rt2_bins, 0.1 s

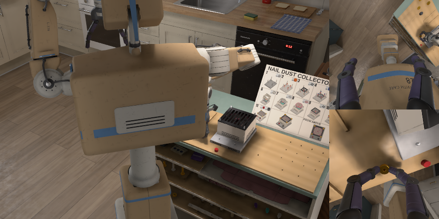R 266 -326 42, 0 0 -100, -96 -27 0, 18, tips 0 -17 146, 0 18 146. L 275 72 558, 0 0 -100, 0 -100 0, 126, tips 0 75 146, 0 -74 147. Base. Camera -1074 140 1148, 81 -17 -56, -22 -97 -2

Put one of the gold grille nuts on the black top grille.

0 128 124 141 128 128 147 249 128 128 128 128 128 128 128 128 128 128 128 128 0 128 128 128 128 128 128 128 128 128
